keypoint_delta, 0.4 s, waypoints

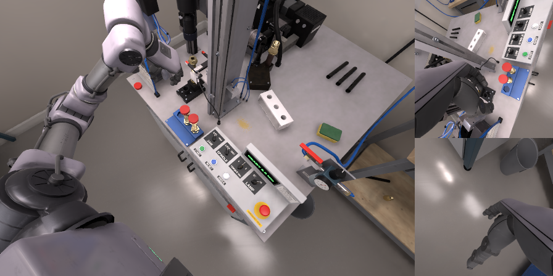R 221 1046 -438, -28 72 -64, 51 68 53, 96, tips 15 -12 123, 26 106 124, 5 106 125, -16 106 122, -40 102 103. L -145 460 397, -35 92 14, -93 -33 -16, 40, tips 15 -19 124, 23 -75 125, 5 -74 125, -11 -40 66, -27 -38 60. Base. Head 40 68. Camera 1635, 0 93 37, 100 0 0

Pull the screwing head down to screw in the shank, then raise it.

R499500499t500500500i500500500m500500500r500500500l500500500 L455391521528504550522496520t500499500i500499500m500500500r500500500l500500499 B500500500 E499500
